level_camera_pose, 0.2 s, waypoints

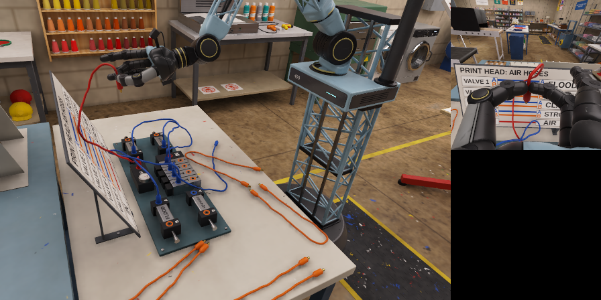R -280 335 860, -86 23 -45, -46 0 89, 0, tips 0 -8 158, 30 95 177, 0 14 160, -30 94 176. Base. Camera 746, 4 54 84, 100 -8 0
R430584465414523455454500589000t500500500i500500500m500500500r500500500 B500500500

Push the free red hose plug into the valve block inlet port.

R434589479t500510494m500484491r500499500
